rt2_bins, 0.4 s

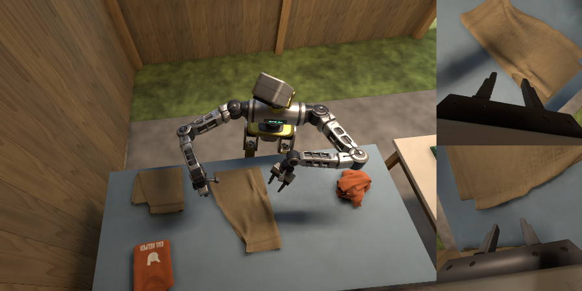R 461 -340 121, -3 7 -100, 92 39 0, 45. L 409 25 159, 33 -28 -90, -60 -80 3, 53. Base. Camera 943 -115 1426, -50 -13 -85, -14 99 -6

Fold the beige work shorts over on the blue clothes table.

0 117 132 120 123 126 127 151 105 100 116 137 145 169 133 128 128 128
